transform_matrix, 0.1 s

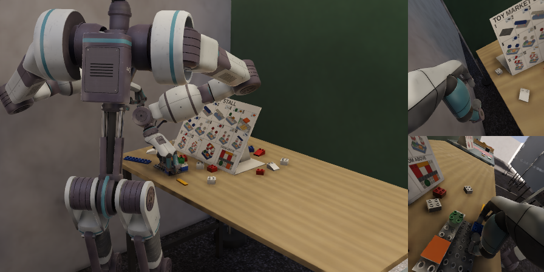R 354 -89 12, 9 -9 -99, -72 -70 0, 16, tips 25 33 133, 26 83 135, 8 56 79. L 703 163 172, -10 -7 -99, -77 63 3, 24, tips 24 -27 133, 25 -89 135, 9 -55 92. Base. Camera -1552 -538 826, 94 15 -32, 16 -99 0
right matrix: 0.691 -0.717 0.092 0.354 -0.711 -0.697 -0.089 -0.089 0.128 -0.004 -0.992 0.012; gripper: 0.016; thumb: 0.025 0.033 0.133; index: 0.026 0.083 0.135; middle: 0.008 0.056 0.079
left matrix: -0.627 -0.773 -0.101 0.703 -0.770 0.634 -0.073 0.163 0.121 0.032 -0.992 0.172; gripper: 0.024; thumb: 0.024 -0.027 0.133; index: 0.025 -0.089 0.135; middle: 0.009 -0.055 0.092
base: 0.000 0.000 0.000

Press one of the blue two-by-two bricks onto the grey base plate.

right matrix: 0.691 -0.717 0.092 0.354 -0.711 -0.697 -0.089 -0.089 0.128 -0.004 -0.992 0.019; gripper: 0.020; thumb: 0.025 0.029 0.134; index: 0.025 0.086 0.135; middle: 0.009 0.056 0.079
left matrix: -0.627 -0.773 -0.102 0.703 -0.770 0.634 -0.073 0.163 0.121 0.032 -0.992 0.172; thumb: 0.024 -0.028 0.134
